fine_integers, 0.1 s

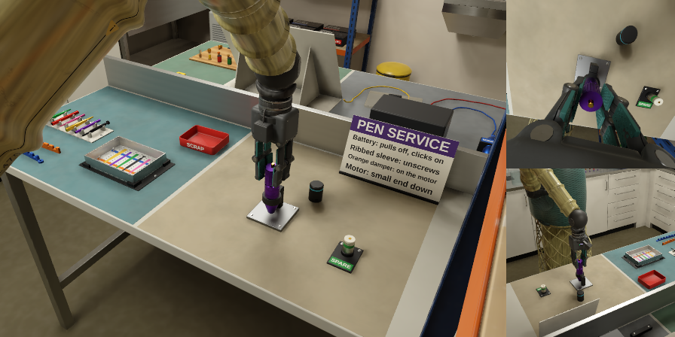R 832 -260 126, -1 -1 -100, -6 -100 1, 30. Base. Camera 193 -623 632, 69 45 -56, 55 -84 1
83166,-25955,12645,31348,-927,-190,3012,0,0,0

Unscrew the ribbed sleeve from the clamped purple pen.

83331,-26015,12705,30824,6585,-57,2545,2,0,1
